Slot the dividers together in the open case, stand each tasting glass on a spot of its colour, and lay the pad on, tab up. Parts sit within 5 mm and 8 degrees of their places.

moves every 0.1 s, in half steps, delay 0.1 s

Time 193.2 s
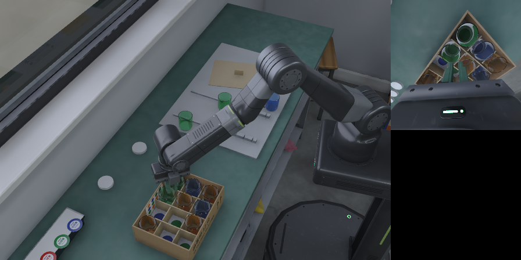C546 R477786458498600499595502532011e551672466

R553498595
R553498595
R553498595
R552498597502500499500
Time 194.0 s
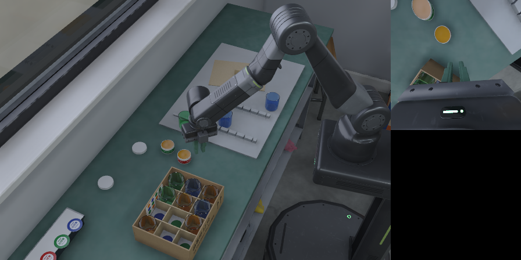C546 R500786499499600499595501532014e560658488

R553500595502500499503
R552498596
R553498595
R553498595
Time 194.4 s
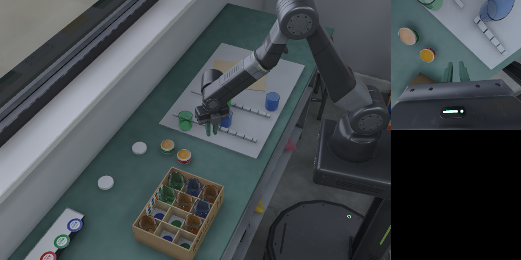C546 R511786520499600500595501532018e564654499

R553500593
R551500594
R553498593
R548500586
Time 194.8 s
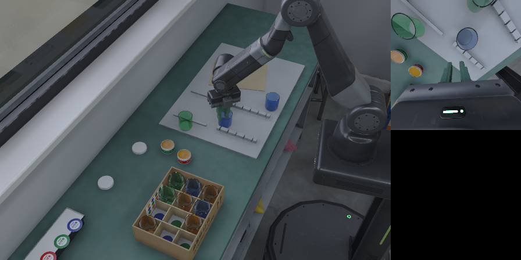C546 R522786540499600500595501532017e568652511

R543504575
R530512553
R518514527
R508510510
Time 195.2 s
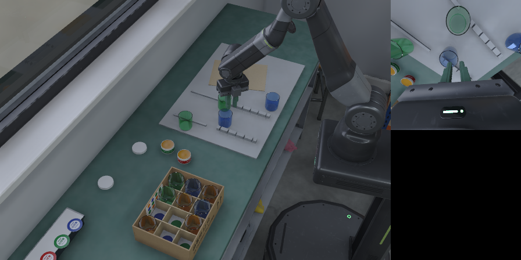C546 R530788555499600500595501532017e570652521

hold
hold
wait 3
R499500496
hold
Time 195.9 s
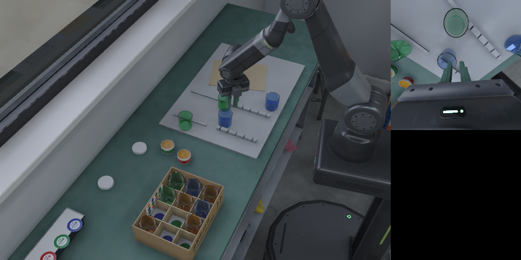C546 R531789555499600500595500532017e570653522

hold
hold
R502506499499500498500
R502516499
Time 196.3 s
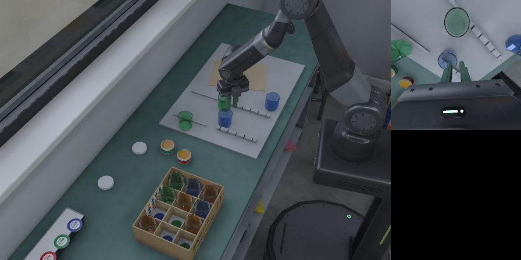C546 R530789555500600500595500532017e569653521

R502528499
R504536499
R504532499
R502520499
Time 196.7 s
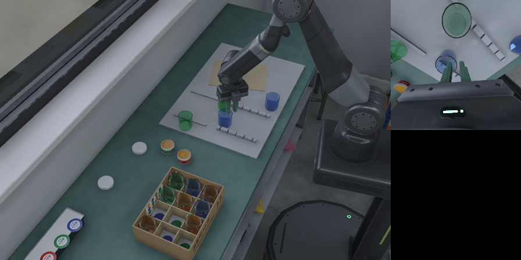C546 R531796555501600500595500532017e565657523

R502510499
hold
hold
R500498500500500500483
hold
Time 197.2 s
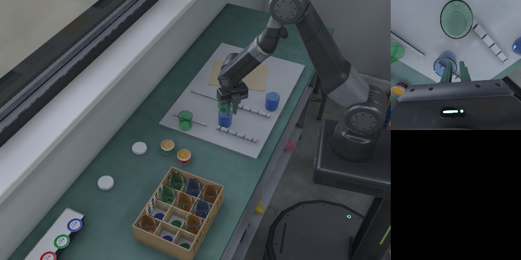C546 R531798555500600500595500532017e563659524

R502498499
hold
hold
hold
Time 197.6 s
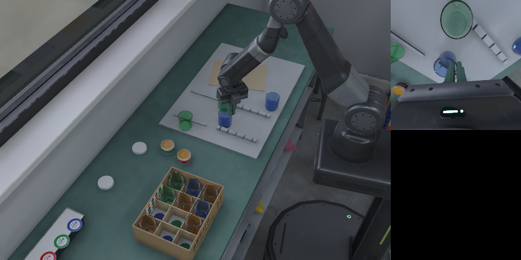C546 R531798555501600500595500532005e563659524

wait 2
R502486499
R501468497
R500440496
R499420492
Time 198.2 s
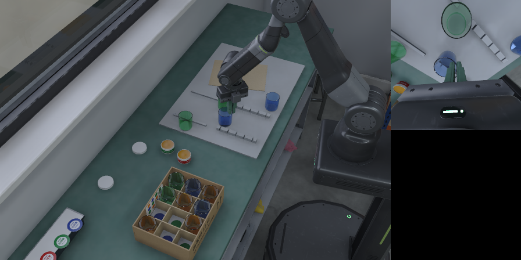C546 R531795555501600500595500532004e566657523

R492414475
R482422451
R470446426
R463472407
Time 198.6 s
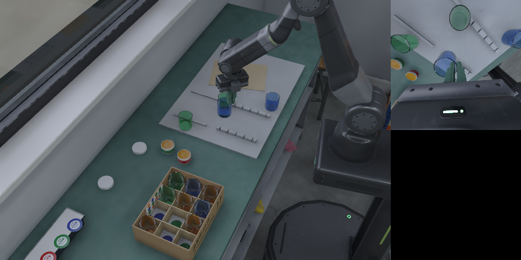C546 R528778549500600500595500532004e576647516

R461490399
R461498397499500503500
R461500397
R461498397
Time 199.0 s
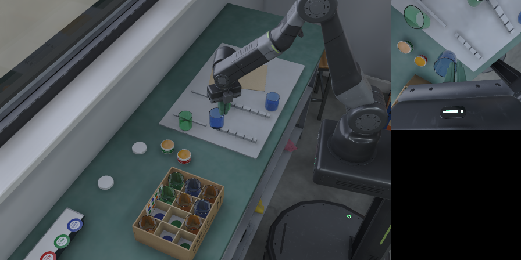C546 R520775528500600500595500532004e576646504

R461498397
R461500397
R461500397
R461498397
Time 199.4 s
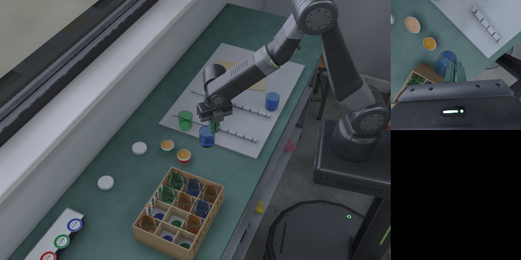C546 R510775506500600500595500532004e572648493

R463498398
R461498399
R461498399
R461498399
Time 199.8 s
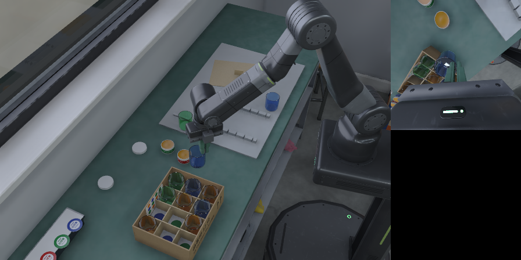C546 R501775484500600500595500532004e568652482

R461498399
R461498399499500503500
R461498399
R461498399
